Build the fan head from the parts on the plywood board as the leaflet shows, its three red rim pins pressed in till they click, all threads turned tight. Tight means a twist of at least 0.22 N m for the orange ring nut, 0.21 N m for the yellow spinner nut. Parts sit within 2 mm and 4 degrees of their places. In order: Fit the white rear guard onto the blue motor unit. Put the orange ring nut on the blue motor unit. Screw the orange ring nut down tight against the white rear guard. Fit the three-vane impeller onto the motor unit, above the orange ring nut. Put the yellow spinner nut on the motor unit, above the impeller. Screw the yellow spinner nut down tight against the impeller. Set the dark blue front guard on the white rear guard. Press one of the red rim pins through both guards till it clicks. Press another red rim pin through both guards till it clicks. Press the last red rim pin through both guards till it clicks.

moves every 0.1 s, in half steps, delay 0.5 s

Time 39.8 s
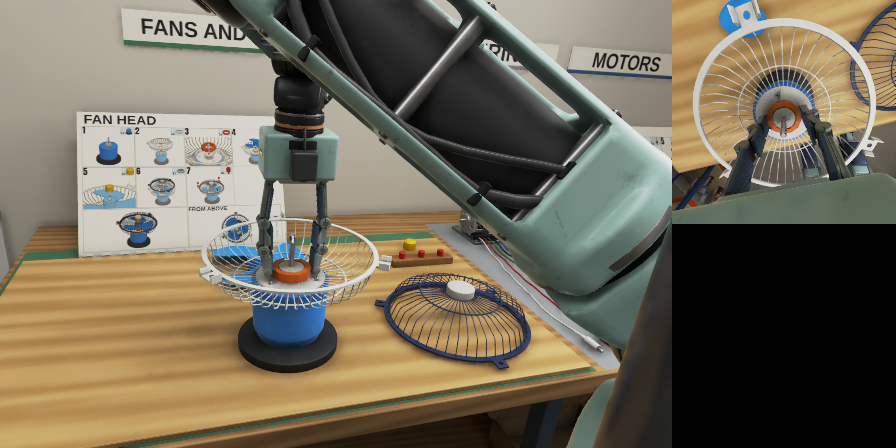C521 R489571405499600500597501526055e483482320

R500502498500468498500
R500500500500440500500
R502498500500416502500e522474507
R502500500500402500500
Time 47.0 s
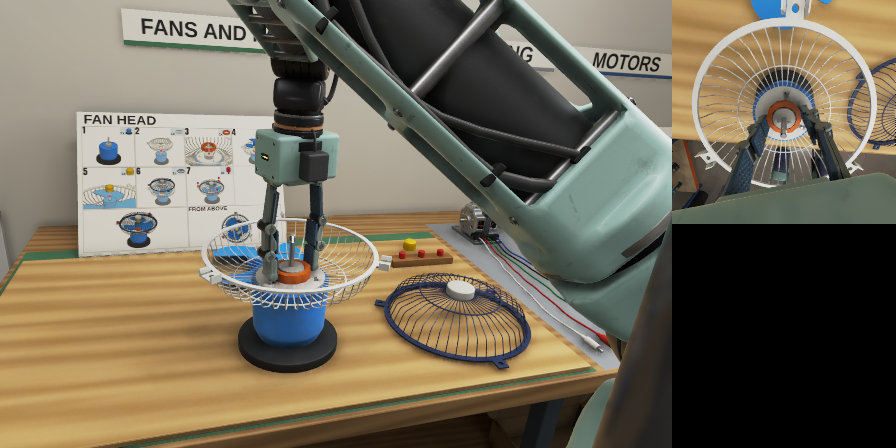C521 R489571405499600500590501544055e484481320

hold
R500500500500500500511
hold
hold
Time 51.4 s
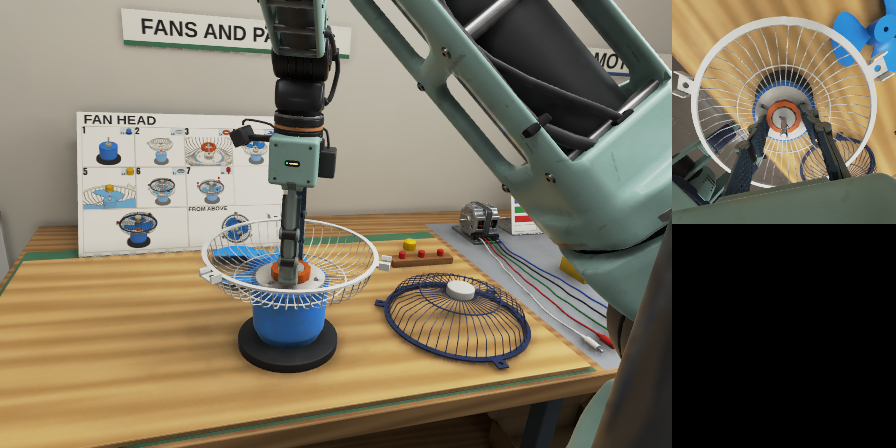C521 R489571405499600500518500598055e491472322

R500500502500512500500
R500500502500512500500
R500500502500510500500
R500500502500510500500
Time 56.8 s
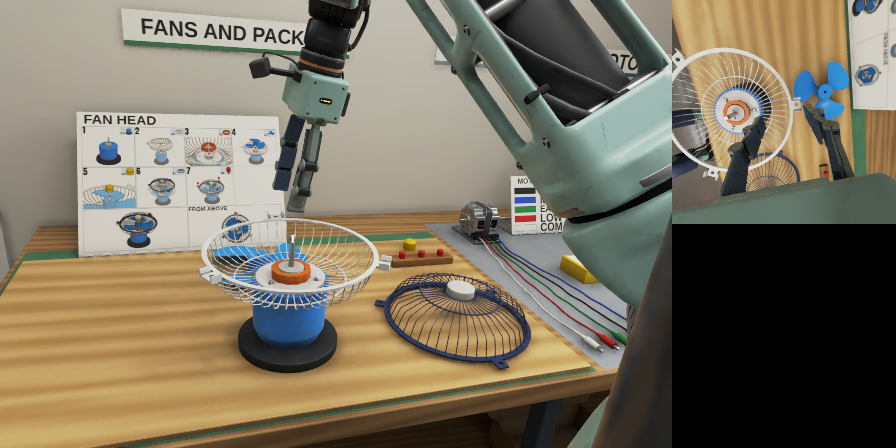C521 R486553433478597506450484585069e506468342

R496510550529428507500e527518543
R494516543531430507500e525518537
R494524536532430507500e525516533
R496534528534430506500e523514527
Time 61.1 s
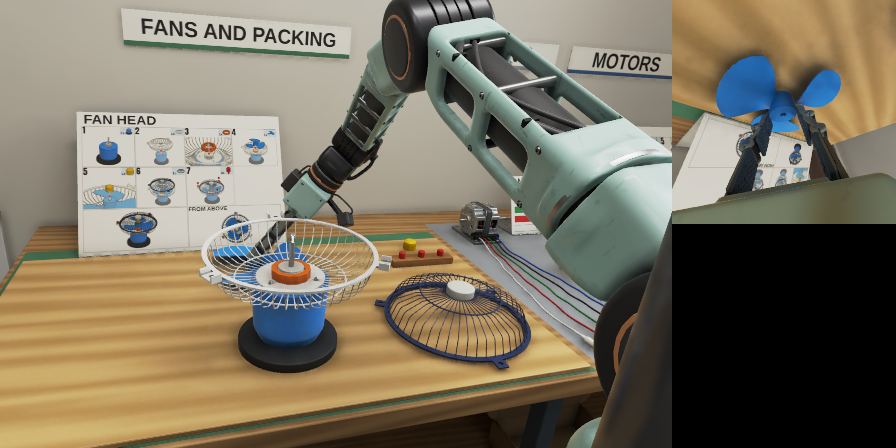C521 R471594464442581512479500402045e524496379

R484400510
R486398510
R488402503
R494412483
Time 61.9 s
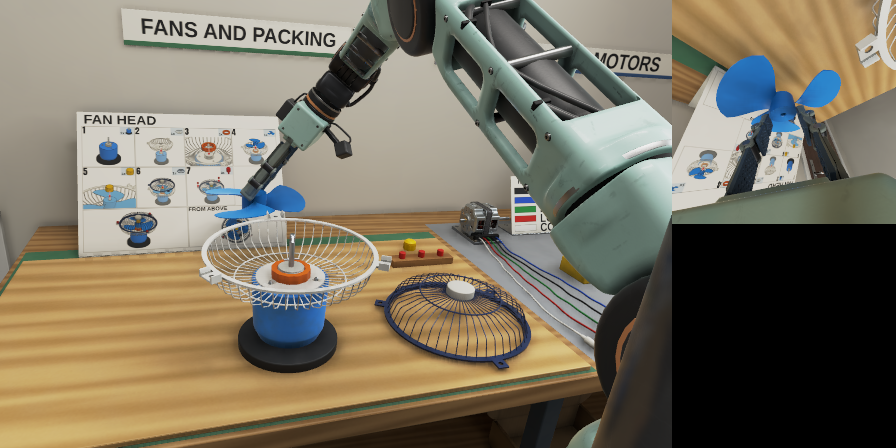C521 R468559466443581512479500402045e524485372

R534496403
R538496404498500499500
R539496406
R541496406
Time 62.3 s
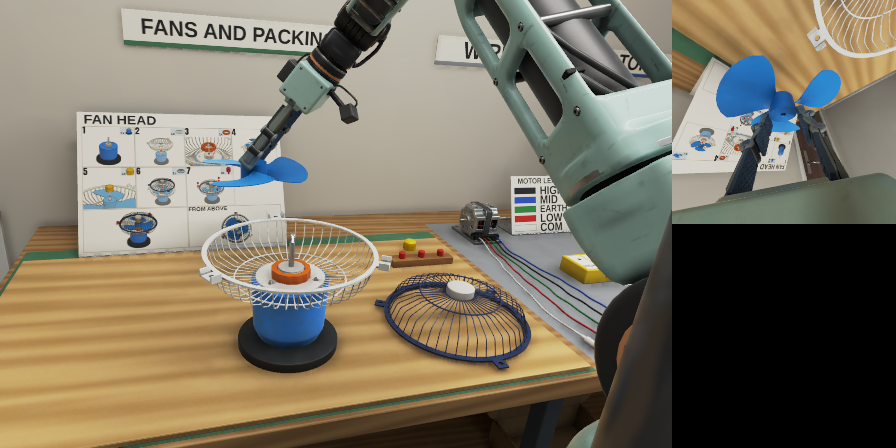C521 R470546453442580513479501402045e526469360

R541494408
R542494410
R539496416
R532502430
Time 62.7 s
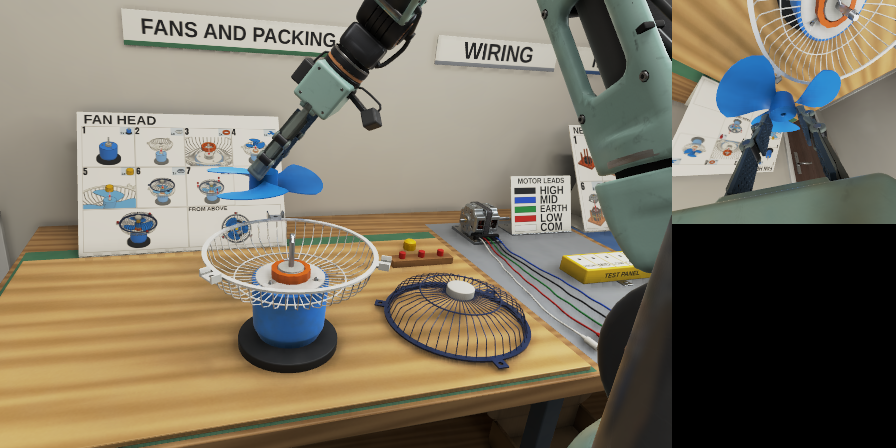C521 R478545432442580513478500402045e533455343

R525506449
R514516472
R506520490
R500514500
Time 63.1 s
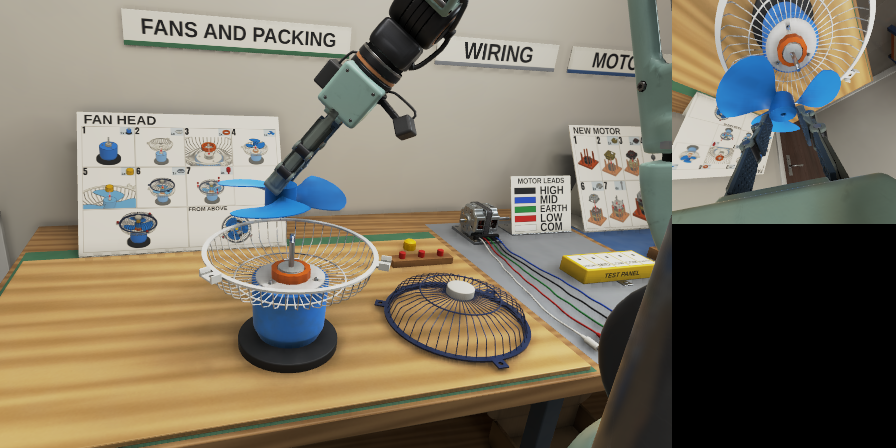C521 R487543412442580513478500402045e543446326

hold
hold
R500500500
R500504500
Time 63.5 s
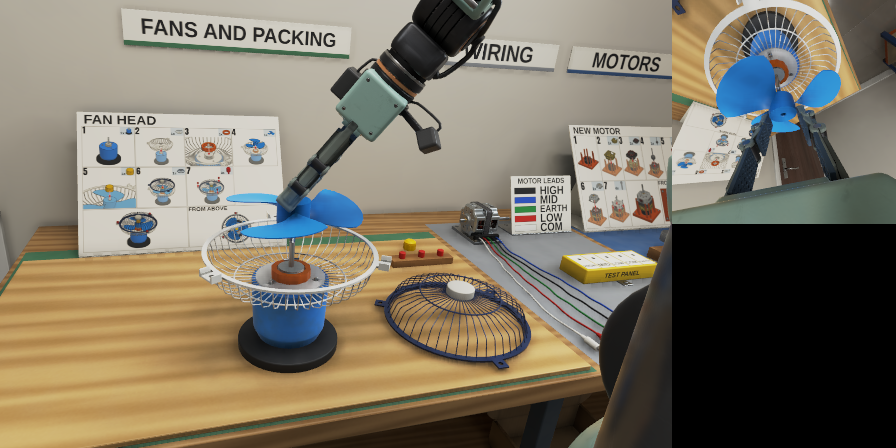C521 R491546405442581512479500402045e546445322

R500508500
R499512502
R499512502
R500512500
R502510500
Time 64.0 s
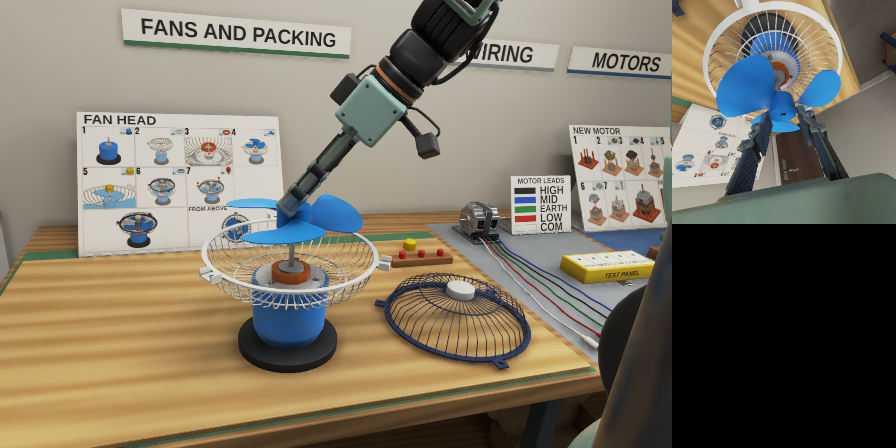C521 R491547405442581512479500402045e546445322

R500510500
R500512500
R500512500
R500510500
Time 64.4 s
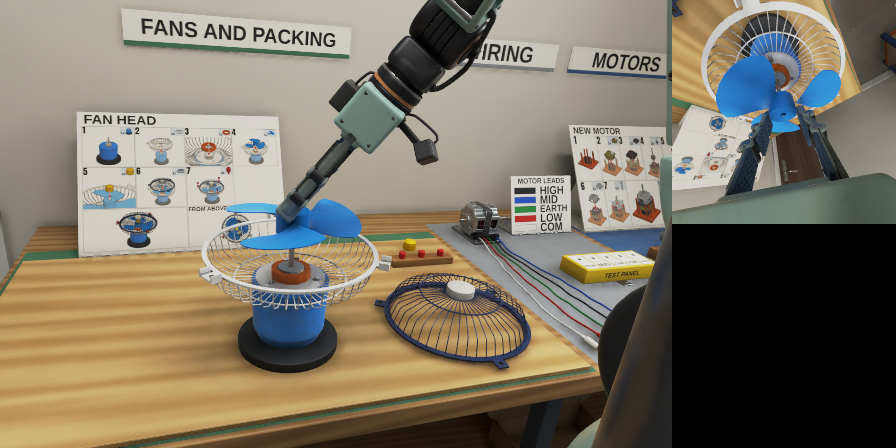C521 R490549405442581512479500402045e545445324

R500510500
R500510500
R500512500
R500512500
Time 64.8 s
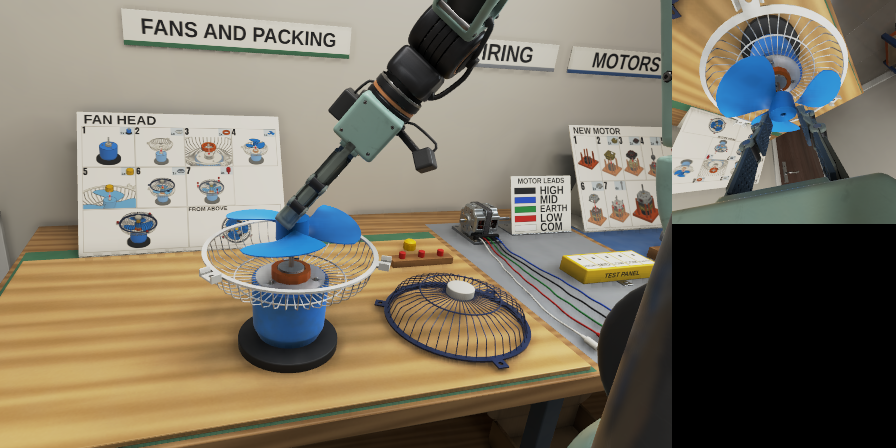C521 R491552405442581512479500402045e544446325

R500512500
R500510500
R500510500
R500512500
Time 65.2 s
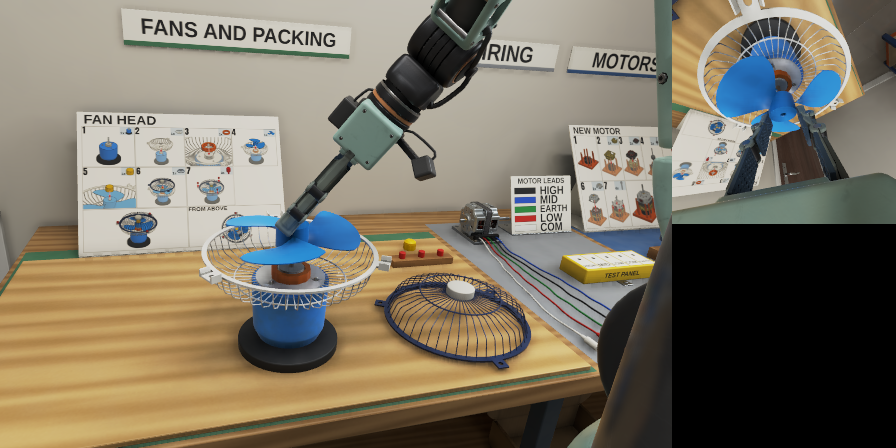C521 R490554405442581512479500402045e543446327

R500512500
R500510500e489504505
R500510500
R500510500
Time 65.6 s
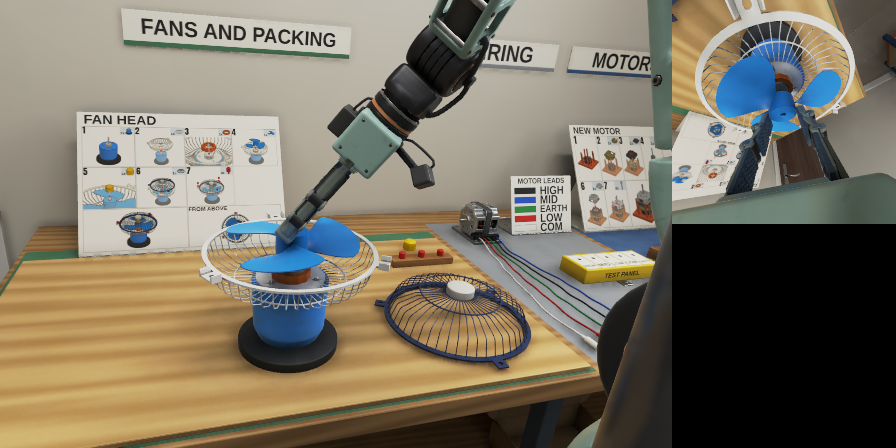C521 R491557405442581512479500402045e543447328

R500510502
hold
R500500500
hold
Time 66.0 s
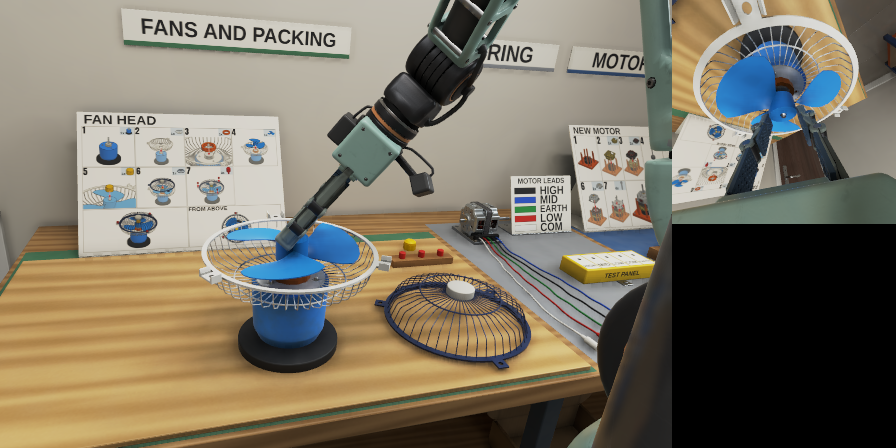C521 R491560405442581512479500402045e541447329

hold
hold
hold
hold
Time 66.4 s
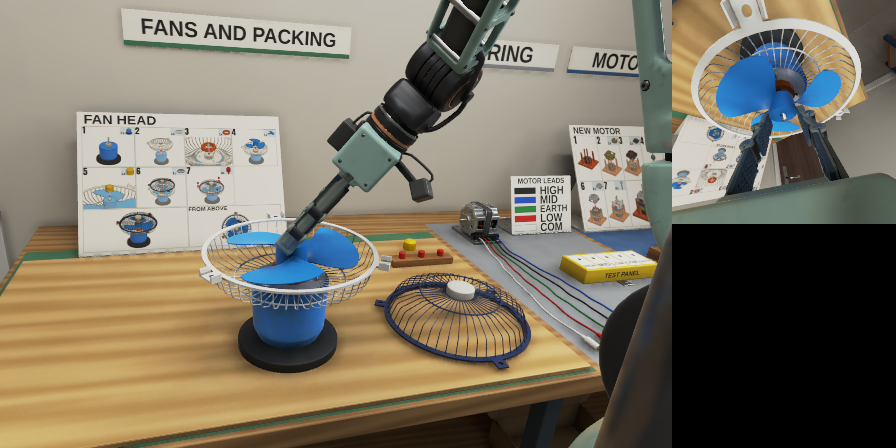C521 R491561405442580512479500402045e541448330

R500500500500500500521
hold
hold
hold
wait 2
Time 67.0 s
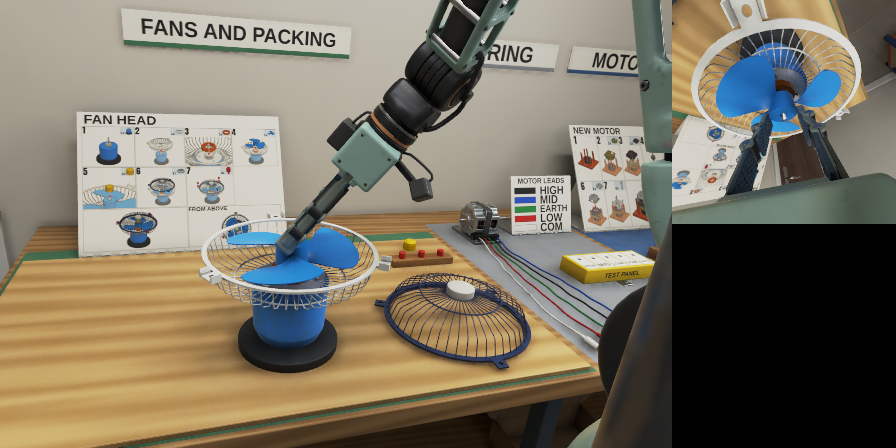C521 R491561405442581512479500402047e541448330

R500478500
R500458502
R509454512500504500500
R519464528500508500483
R537482551500516500500
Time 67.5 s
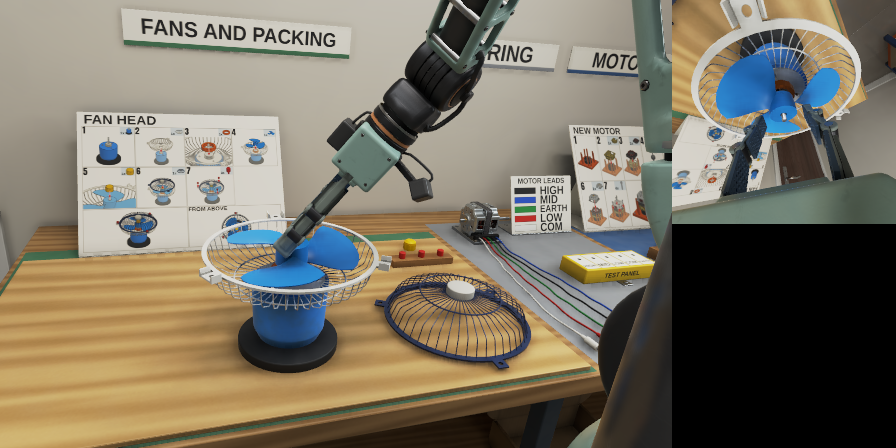C521 R491561405442581512479500402066e541448330

R552500572500522500500
R559514580500524500500
R561520582500526500500
R563524583502528500500
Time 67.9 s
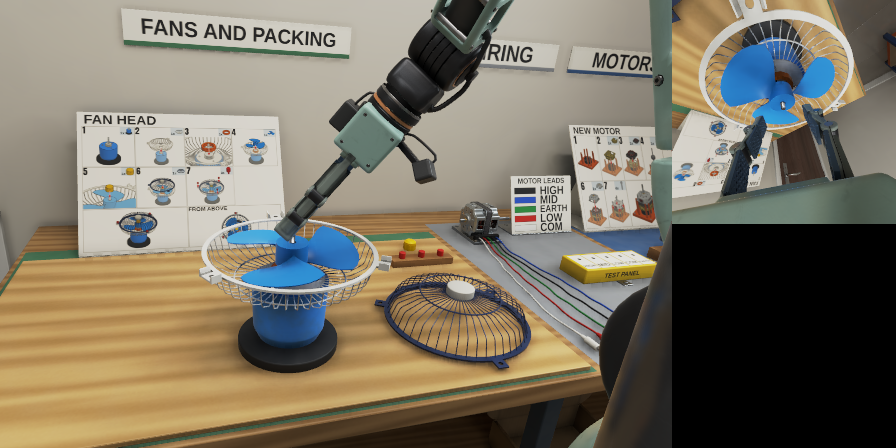C521 R492553407443581514477500403066e543446326

R561524580502528501500
R561524580500526502500
R561524580500526500500e489528550
R561526582502528500500e489530550
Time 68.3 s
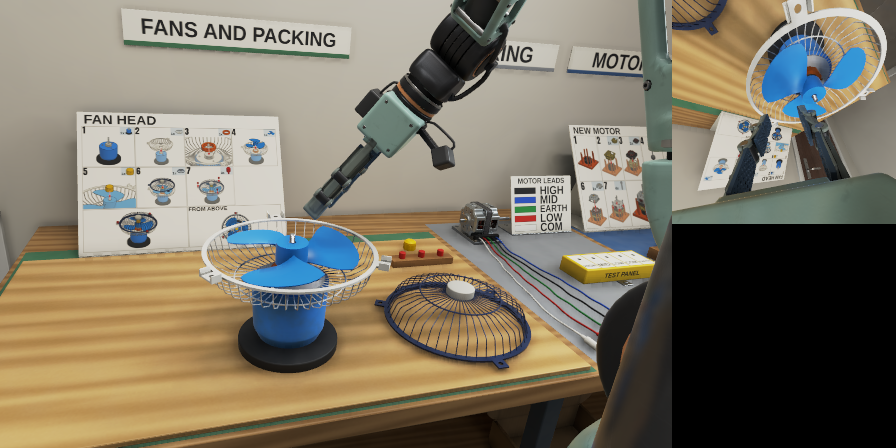C521 R503553422446581522461499408049e542449334

R559524580502526500500e494532551
R561528582502526500500
R561532580502528500500
R560536576502528500500
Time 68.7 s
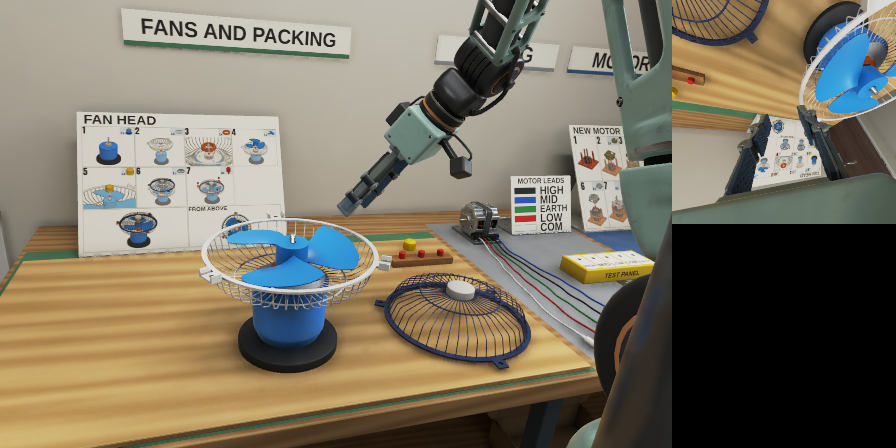C521 R517558440450580533444499417049e541455346

R558540577502528500500
R556548577502528500500
R552550572502526500500
R551550568502526500500
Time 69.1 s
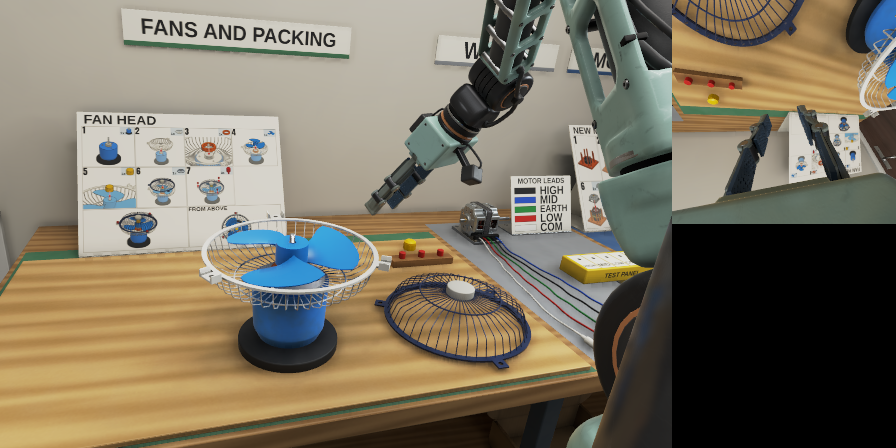C521 R531565458458580542428499430049e540463358

R544552563502524500500e499558546
R536548557502520500500e497556540
R524544548502516500500
R510536535
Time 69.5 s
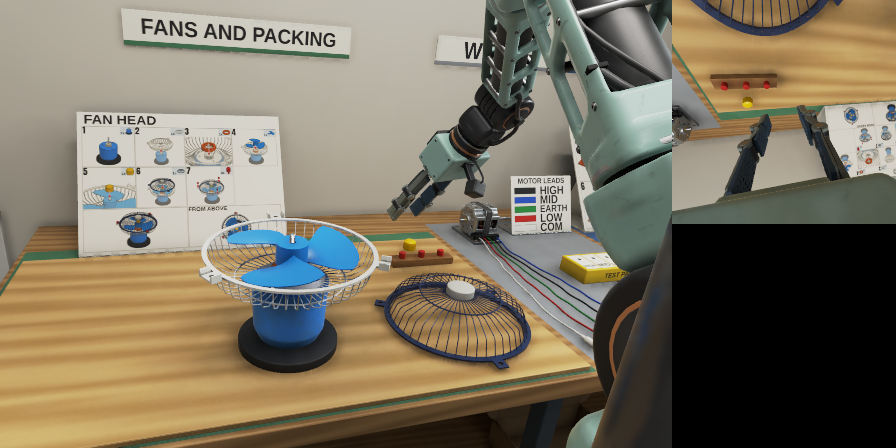C521 R543574475468580550416499446049e542474370

R498528525
R495516514
hold
hold
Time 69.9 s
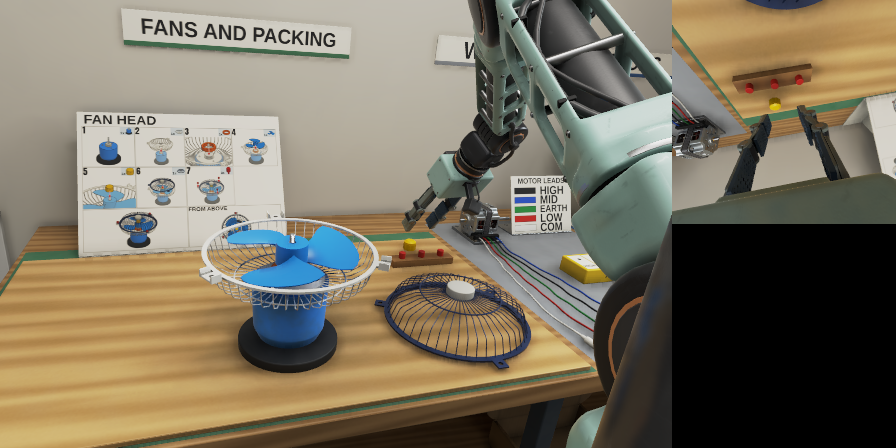C521 R553585488476580554408499460049e542487379

hold
R496512509502502500500
R492524518
R491534523
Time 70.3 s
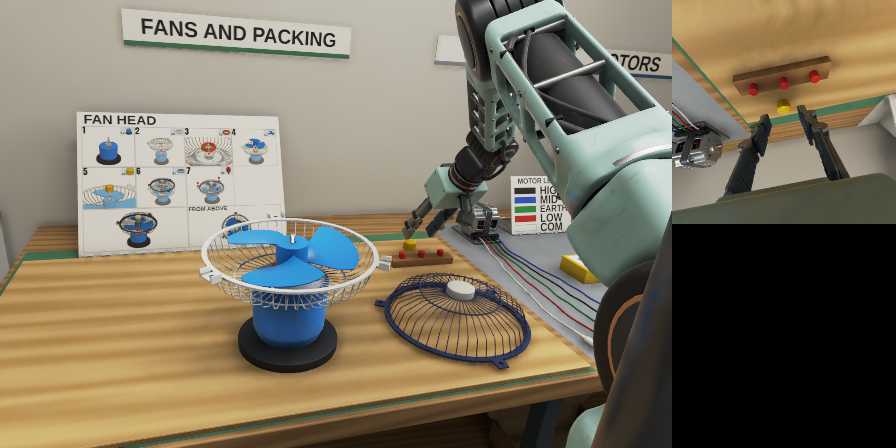C521 R553590493477580556407500462049e542491382

R491532523
R493528520
R494522516
R496512509
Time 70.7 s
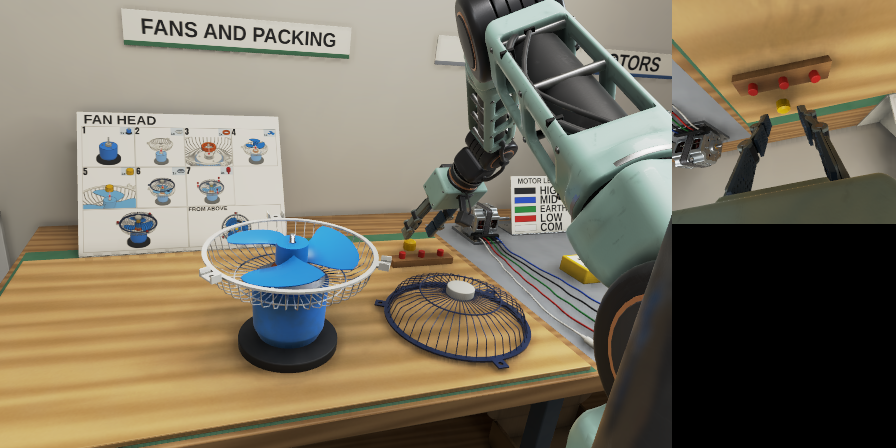C521 R552592494478580556407500463049e542493383

hold
hold
R500500500500500500460
R500500500500500500460
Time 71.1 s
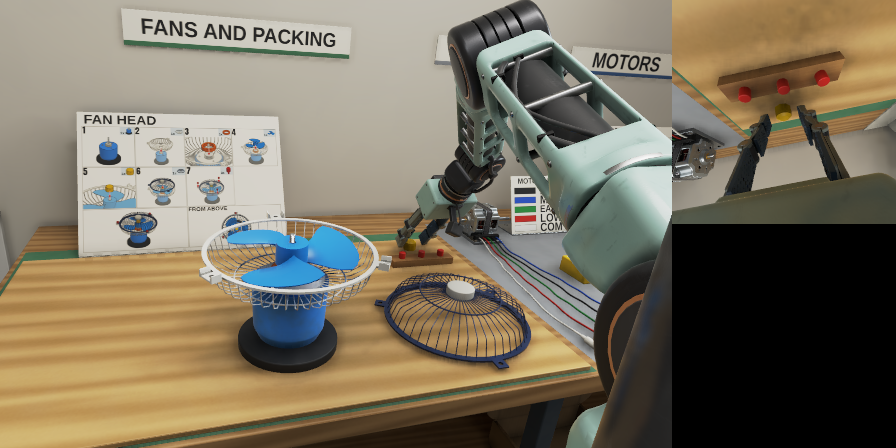C521 R551599498478580556407500463049e542501386

R500500500500500500460
R500500500500500500460
R500500500500500500470
hold
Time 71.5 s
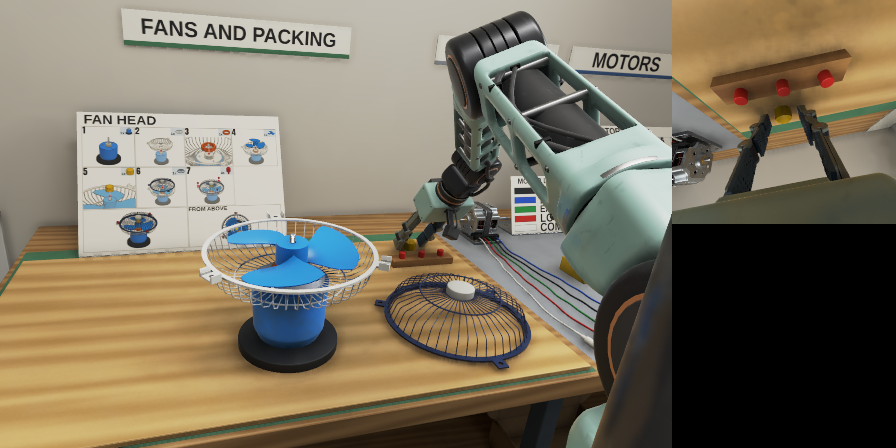C521 R550600499478580556407500463049e542501386

hold
hold
R500480500
R497458497
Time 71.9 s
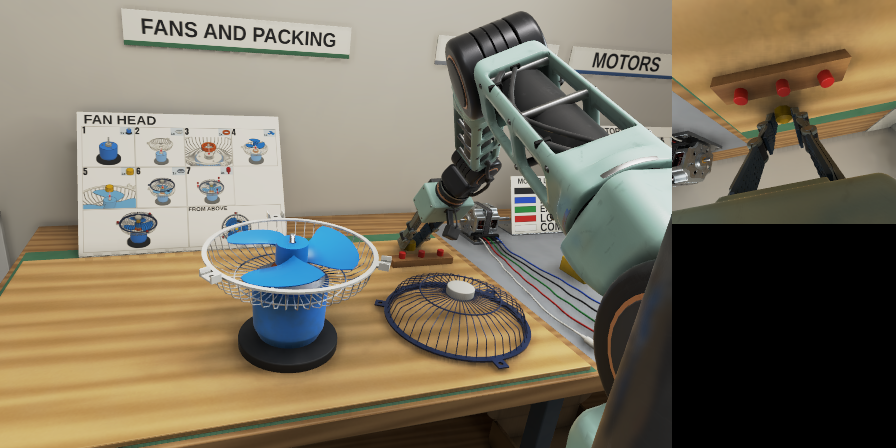C521 R550600499478580556407500463027e542501386

R486446477500492500500e489456480
R473446455500482500500e489442470
R461444440500476500500
R452446427498472500500
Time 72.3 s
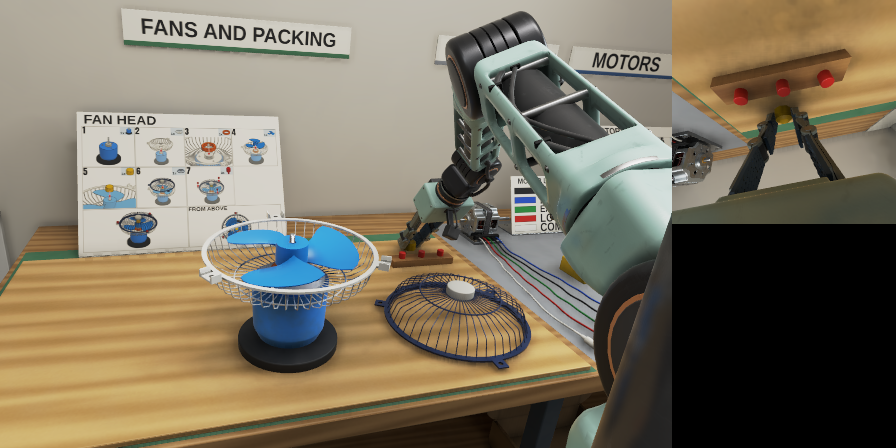C521 R550598499478579557407500463027e542500386

R451450424498468500500
R450452420498466500500
R450452420498468500500
R448452420498468500500
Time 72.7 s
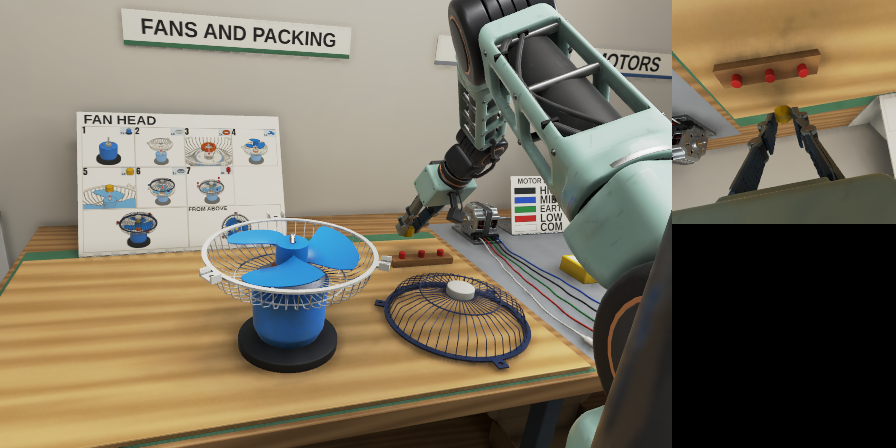C521 R545586491472579554412501453027e541488379

R448452420498466500500e495454454
R450452420498466500500
R450452420498466500500
R449452418498466500500
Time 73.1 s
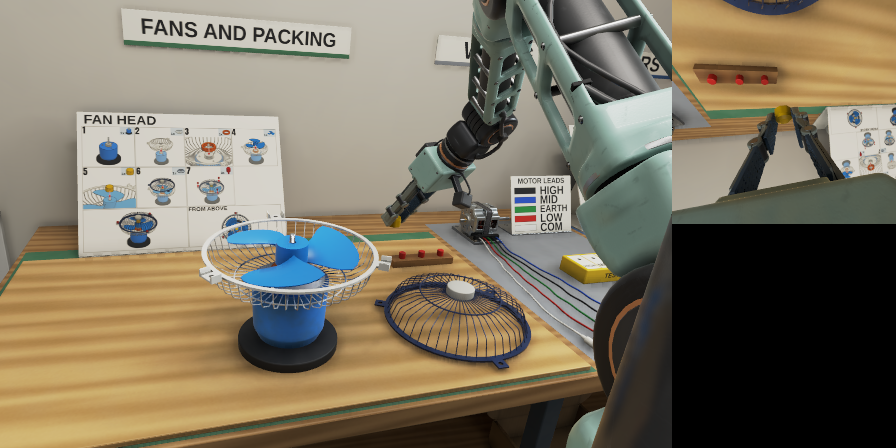C521 R534575473460579547425501434027e541473369

R447454416498466499500
R447458418498468499500
R447460416498466500500
R446466414498466500500
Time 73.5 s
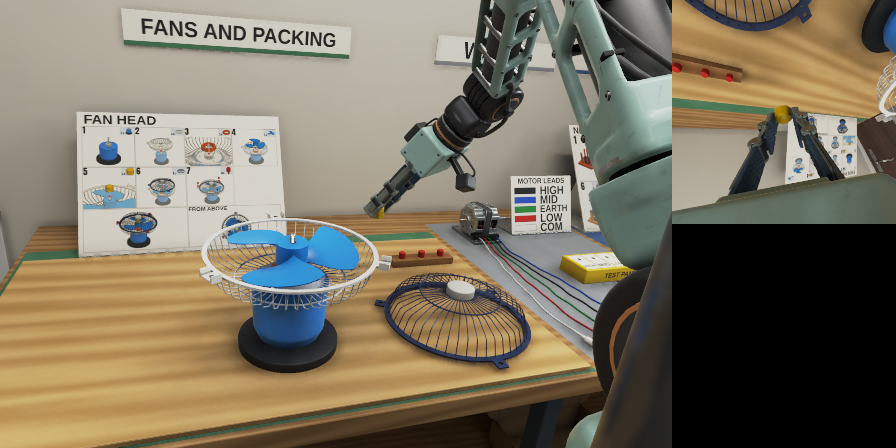C521 R523564456450579535443501418027e541463358

R446472412500466500500e497476455
R446480412500468500500e496480458
R445486410498468500500
R446492414498468500500
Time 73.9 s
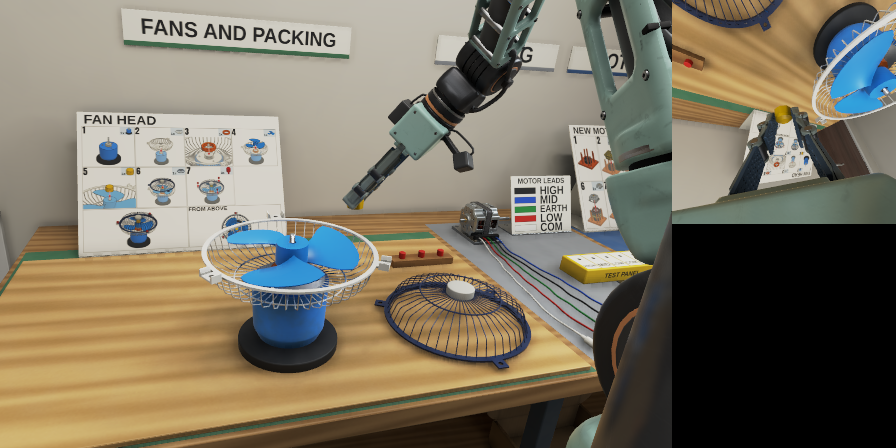C521 R511555438444580522464501407027e541455347

R453500425498472500500
R463506441498478500500
R479514464500486500500
R490518486
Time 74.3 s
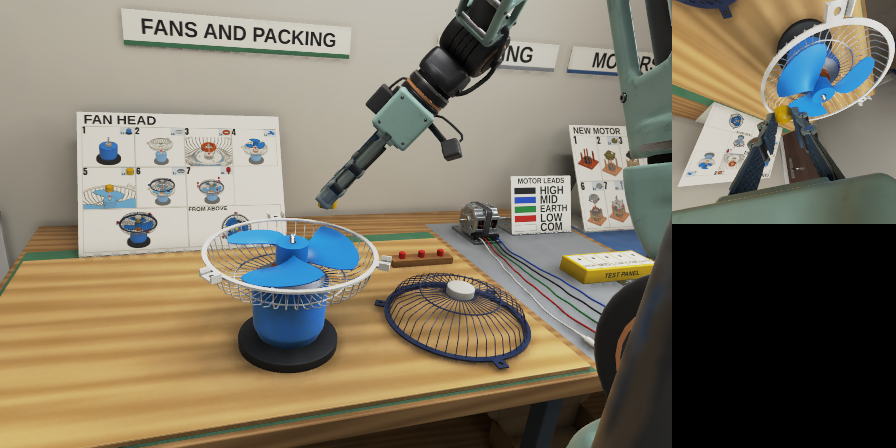C521 R499550418440580508488501401027e541450337

R498514499
hold
hold
hold
